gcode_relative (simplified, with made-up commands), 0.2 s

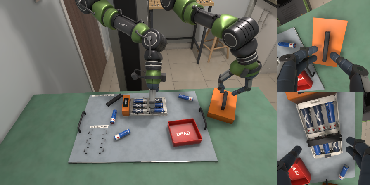R 443 138 68, 0 0 -100, -99 11 0, 101, tips 0 -60 145, 12 58 147, -12 58 146. L 438 440 99, -6 -13 -99, 41 90 -15, 27, tips 0 23 146, 12 -22 146, -12 -22 146. Base. Camera 923 120 574, -71 -6 -70, -3 100 -6

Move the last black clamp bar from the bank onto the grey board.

T1 G91 G1 X0.4 Y-0.2 Z-15.1 A0.0 B-0.4 C0.5 S101.0
